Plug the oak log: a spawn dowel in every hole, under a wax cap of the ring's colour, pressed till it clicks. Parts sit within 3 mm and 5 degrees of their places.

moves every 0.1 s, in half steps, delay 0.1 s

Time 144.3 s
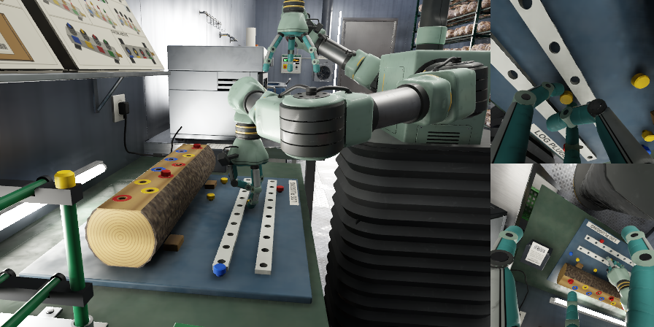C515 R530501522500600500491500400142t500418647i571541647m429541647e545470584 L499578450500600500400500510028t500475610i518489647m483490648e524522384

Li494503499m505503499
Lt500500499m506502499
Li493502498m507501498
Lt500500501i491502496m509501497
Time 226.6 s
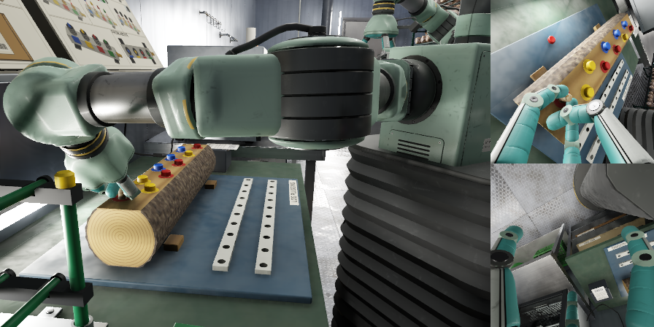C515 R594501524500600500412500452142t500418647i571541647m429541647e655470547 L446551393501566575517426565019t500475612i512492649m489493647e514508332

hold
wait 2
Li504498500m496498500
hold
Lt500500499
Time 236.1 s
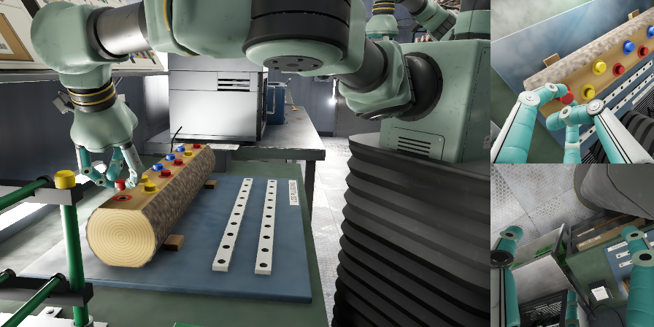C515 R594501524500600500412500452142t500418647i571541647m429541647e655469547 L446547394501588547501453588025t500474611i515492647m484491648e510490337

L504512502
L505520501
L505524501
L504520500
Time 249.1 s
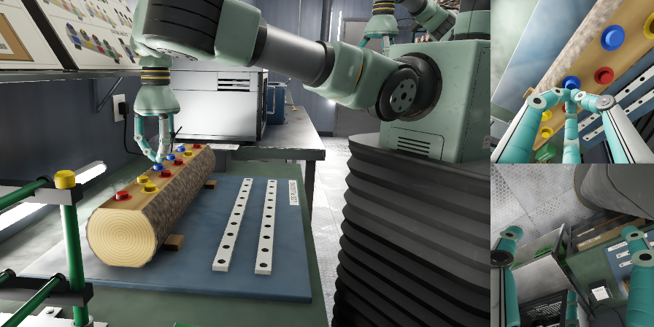C515 R594501524500600500412500452142t500418647i571541647m429541647e655469547 L451549438500600499546501589000t500504646i505495646m494495646e478488373

L503532498t500484491i481513486m519513486e493532500
Lt500486492i483512488m517511488
Lt500480487i475516480m525516480
hold
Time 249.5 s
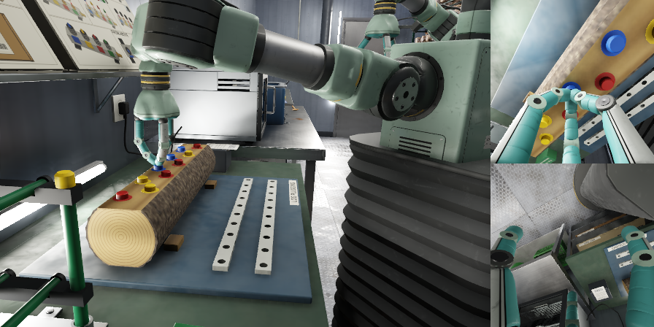C515 R595501524500600500412500452142t500418647i571541647m429541647e655469547 L450551439499600500547500589000t500503646i505495646m494495646e477491373

hold
hold
L502504496
L504486500
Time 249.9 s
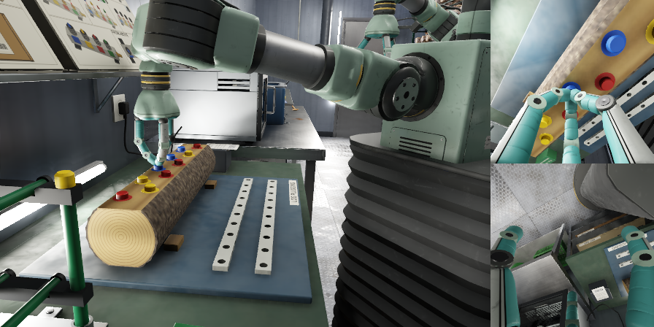C515 R595501524500600500412500452142t500418647i571541647m429541647e654469547 L450551439499600500546500589000t500503646i505495646m494495646e477491373

L521478516499506498500
L538476536502512499500
L557482552500518500500
L560492555500520500500
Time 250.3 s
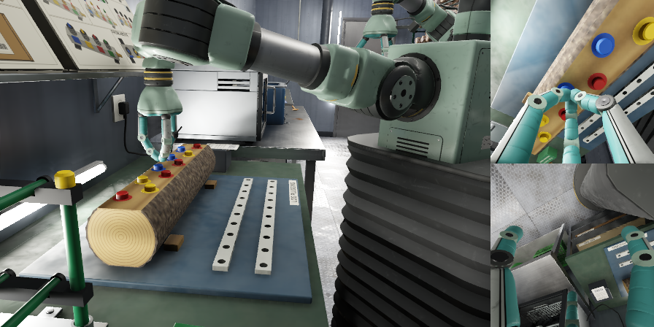C515 R593501524500600500412500452142t500418647i571541647m429541647e654469547 L453549442500600500550500587000t500504646i505495646m494495646e477489375

L545506541
L525518522
L509530507
L503538498
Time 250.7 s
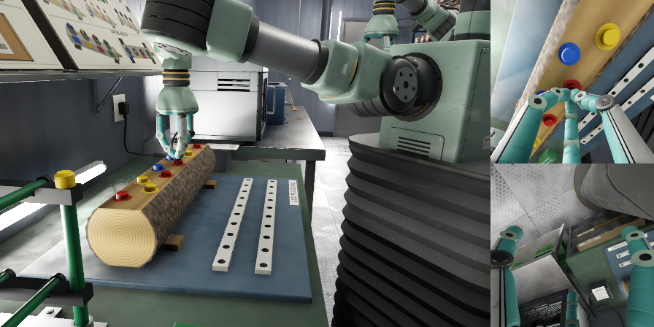C515 R594501524500600500412500452142t500418647i571541647m429541647e655469547 L460550449500600499556501583000t500504646i505495646m494495646e476486380

L502532496t500485491i482513487m519512487
Lt500480487i476516480m525516480
hold
hold
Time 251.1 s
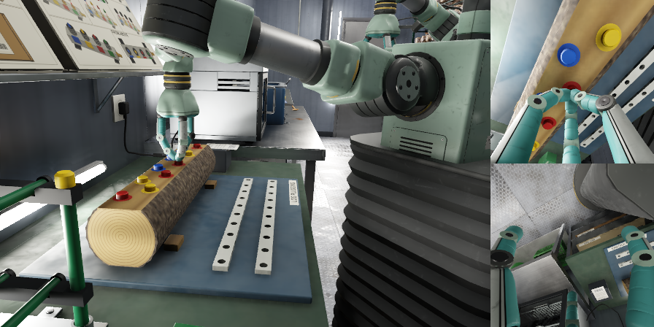C515 R595501524500600500412500452142t500418647i571541647m429541647e654469547 L460551449499600500556501583000t500503646i505495646m494495646e475487381

hold
hold
L502506496
L500486500501502497500
L488478519501508497500
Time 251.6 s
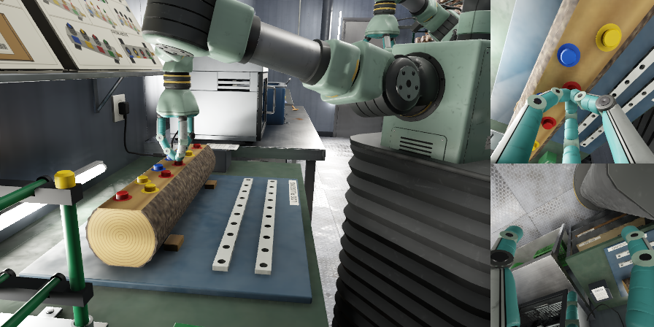C515 R594501524500600500412500452142t500418647i571541647m429541647e654470547 L460551449499600500556501583000t500503646i505495646m494495646e475486381

L476474542500514500500
L468480561501518502500
L468492568501518502500
L477506551501514502500
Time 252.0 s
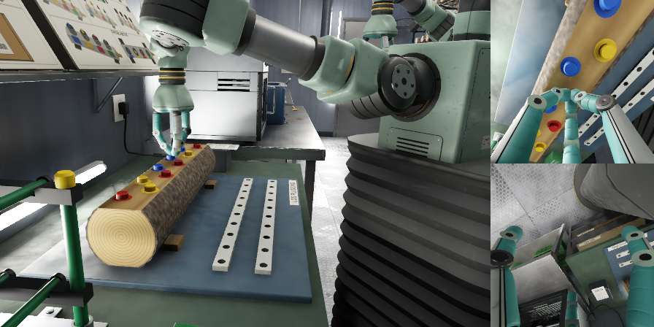C515 R594501524500600500412500452142t500418647i571541647m429541647e655469547 L456548454500600499561500579000t500504646i505495646m494495646e475481387

L487518529
L496528509e490516515
L500534500
L502528496t500482489i479514483m522514483
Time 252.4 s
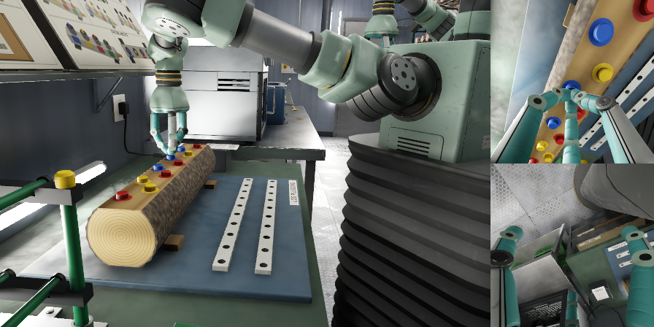C515 R594501524500600500412500452142t500418647i571541647m429541647e655469547 L453551461500600500566501575000t500504646i505495646m494495646e474478395

Lt500480487i476516480m525516480
hold
hold
hold
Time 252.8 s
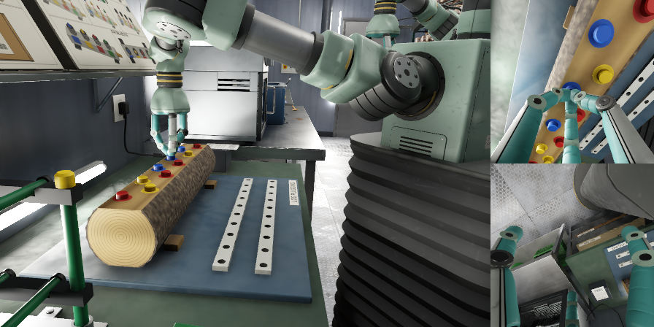C515 R595501524500600500412500452142t500418647i571541647m429541647e654469547 L453551461498600501566501575000t500503646i505495646m494495646e473479395

L501526495
L501514495
L501492495
L510480506499502498500
L529476525499510498500
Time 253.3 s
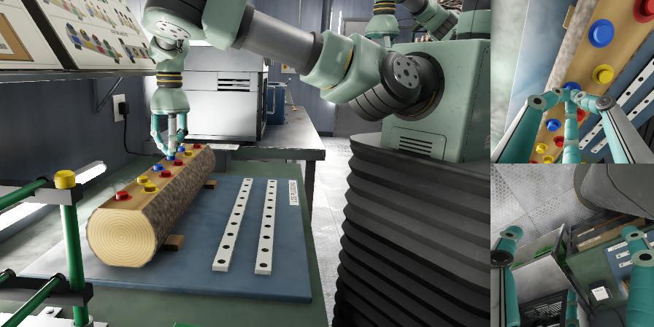C515 R594501524500600500412500452142t500418647i571541647m429541647e654469547 L453551461499600500566501575000t500503646i505495646m494495646e473479395

L548476546502516499500
L561486557500520500500
L553498550500516500500
L536512532
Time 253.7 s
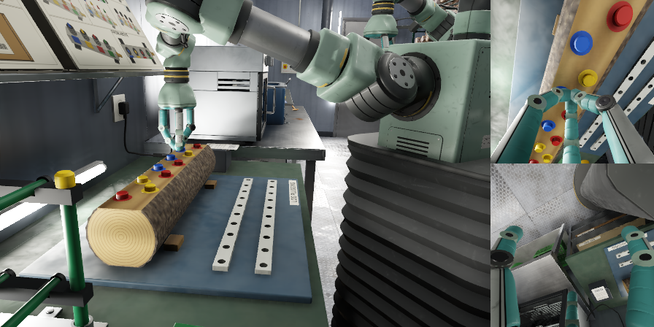C515 R594501524500600500412500452142t500418647i571541647m429541647e655469547 L458548467500600500571500571000t500504646i505495646m494495646e474475399

L515524514
L504536502502502499500
L501534497t500485491i482513487m519512487
L501530495i483512488m518512488
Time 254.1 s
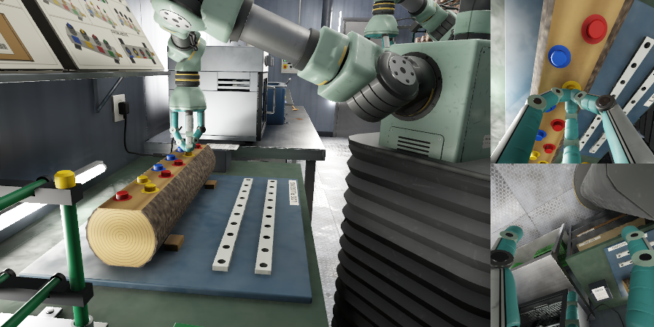C515 R594501524500600500412500452142t500418647i571541647m429541647e655469547 L462551472500600500574500568000t500503646i505495646m494495646e474474404

Lt500480487i476516480m525516480
hold
hold
L500528496
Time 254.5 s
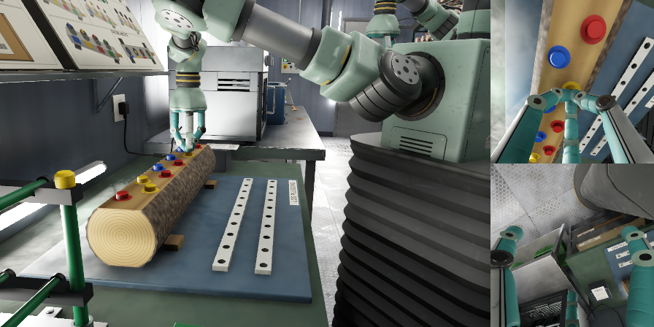C515 R595501524500600500412500452142t500418647i571541647m429541647e654469547 L462551472499600501574500567000t500503646i505495646m494495646e474475404

L500524496
L500506496
L497486499e501498502
L488478519499506498500e502492522
L474474543500512500500
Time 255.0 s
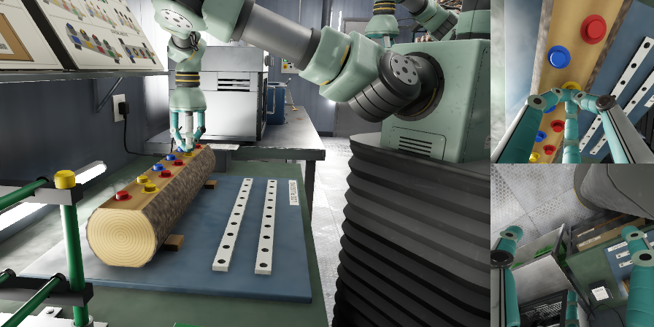C515 R594501524500600500412500452142t500418647i571541647m429541647e655469547 L462551472500600500574500567000t500503646i505495646m494495646e474474404

L468480561501518502500
L467492566501520502500
L476506549
L487516529
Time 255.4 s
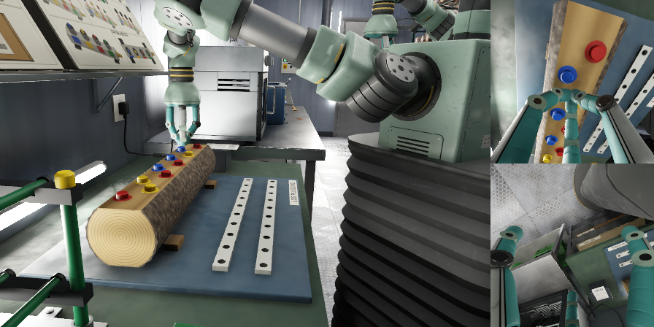C515 R594501524500600500412500452142t500418647i571541647m429541647e655469547 L457548480500600500579500561000t500504646i505495646m494495646e474472413

L496528509
L502534499
L502528496t500485491i482513487m519512487
Lt500480487i476516480m525516480
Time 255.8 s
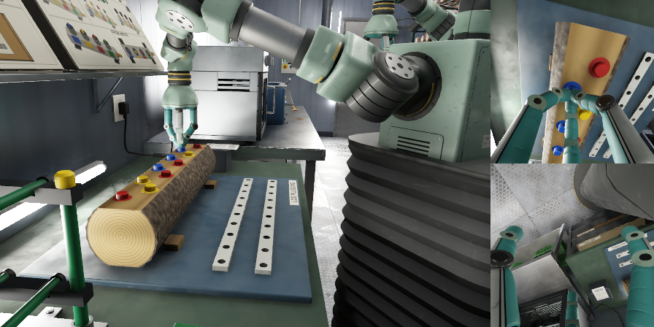C515 R594501524500600500412500452142t500418647i571541647m429541647e655469547 L455551484500600500581500558000t500503646i505495646m494495646e474473417

L501528495
hold
hold
hold
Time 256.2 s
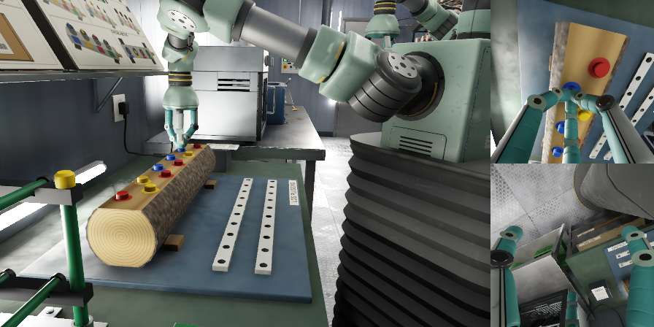C515 R595501524500600500412500452142t500418647i571541647m429541647e654469547 L455551484499600501581500558000t500503646i505495646m495495646e474474418

L500504496
L503484498
L518478515499506498500
L538474536500514500500e509488532
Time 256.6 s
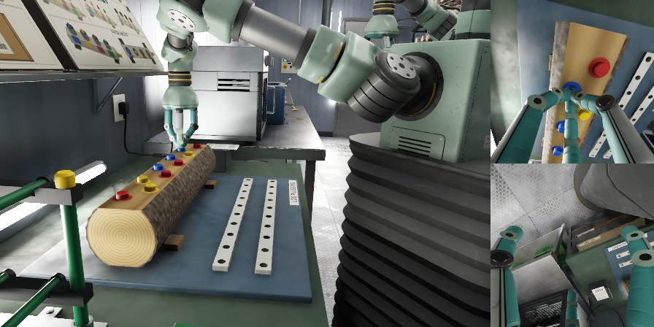C515 R594501524500600500412500452142t500418647i571541647m429541647e655469547 L455551484500600500581500558000t500504646i505495646m494495646e474473418

L556480551500520500500
L560492555500520500500
L545506541500514500500
L526518524
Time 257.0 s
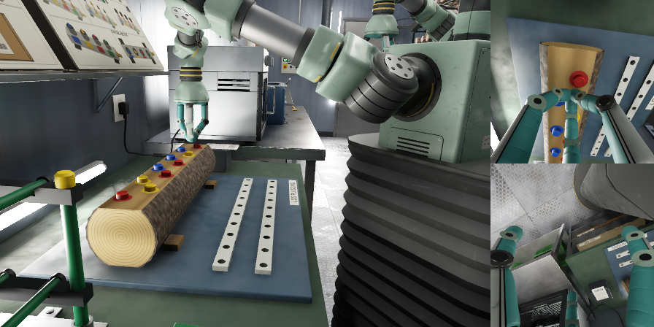C515 R594501524500600500412500452142t500418647i571541647m429541647e655469547 L462548492500600500587500550000t500504646i505495646m494495646e476471423

L509530507
L502538499t500482489i478515483m522514483
L501530497t500489493i486510490m514509490
Lt500483488i479514483m521514483
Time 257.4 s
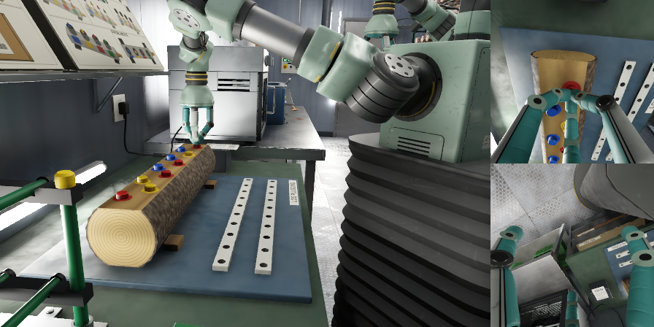C515 R594501524500600500412500452142t500418647i571541647m429541647e654469547 L464551494499600501588500548000t500503646i505495646m494495646e476472426

Lt500480487i476516480m524515480
L498528497m525516480
hold
hold
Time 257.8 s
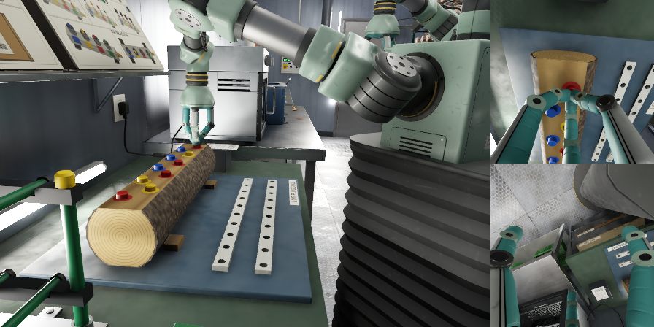C515 R595501524500600500412500452142t500418647i571541647m429541647e654469547 L464551494499600501588500548000t500503645i505494645m494495645e476472427

L498514497t500485490i480514484m520514484
L500500496t500505499i499503496m501503496
L505488492t500529502i522490501m478490501
L514476489t500535502i530485502m470485502
L533462481t500533502
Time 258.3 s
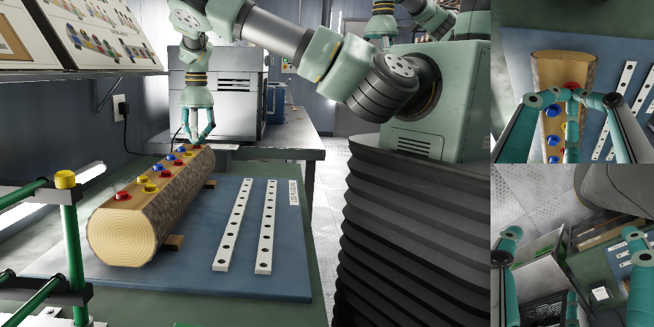C515 R594501525500600500412500452142t500418647i571541647m429541647e655469547 L464551494500600500588500548016t500517646i513492645m487492645e476472427

L552452469
L575444458t500506500m494496500e507472461
L590440451t500501500
L599438448
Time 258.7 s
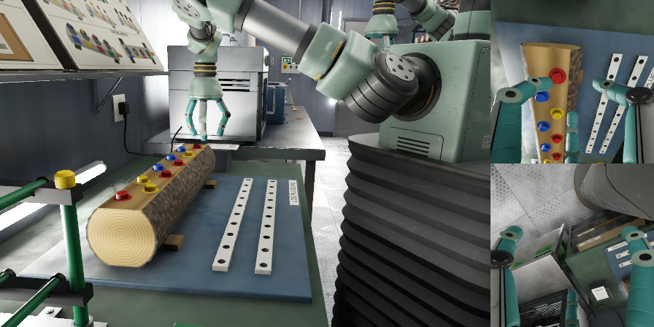C515 R594501524500600500412500452142t500418647i571541647m429541647e655469547 L472544489500600500588500548065t500541647i535480647m465480647e477468422

L603438446
L595442448
L585448454
L568460462
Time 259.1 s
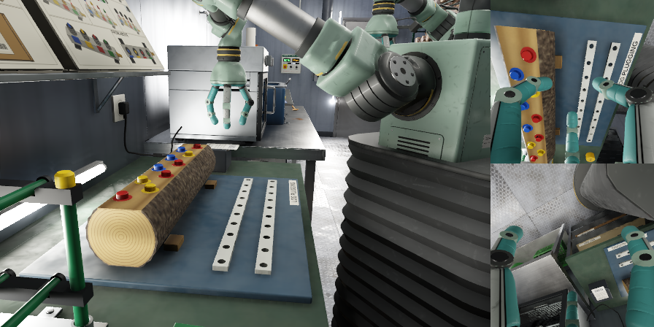C515 R594501524500600500412500452142t500418647i571541647m429541647e655469547 L488535481499600501588500548065t500541647i535480647m465480647e480462413

L553470471
L532482483
L515490491
hold
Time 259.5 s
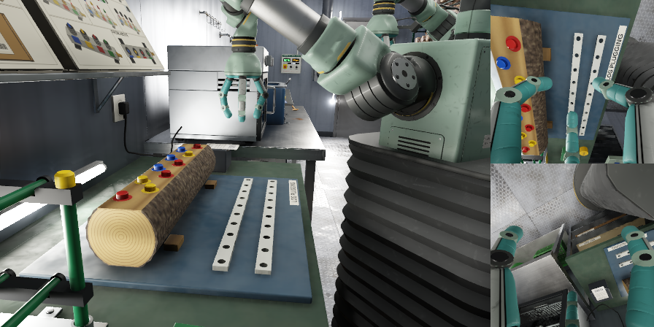C515 R594501524500600500412500452142t500418647i571541647m429541647e655469547 L496530477499600500587500548065t500541647i535480647m465480647e482459409

hold
hold
hold
hold
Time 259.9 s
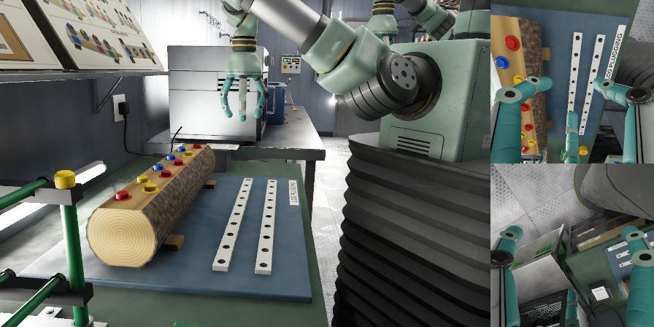C515 R594501524500600500412500452142t500418647i571541647m429541647e655469547 L496530477500600500588500548065t500541647i535480647m465480647e482459409

hold
hold
hold
hold
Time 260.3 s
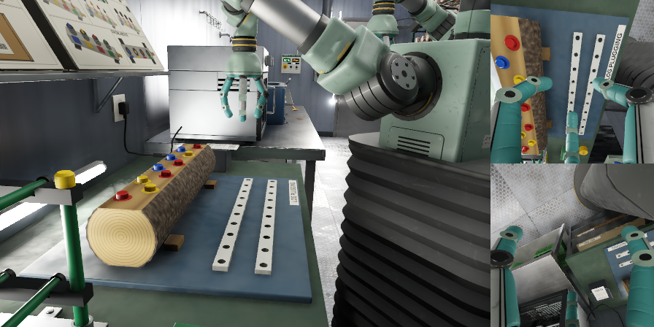C515 R594501524500600500412500452142t500418647i571541647m429541647e655469547 L496530477500600500587500548065t500541647i535480647m465480647e482459408

done
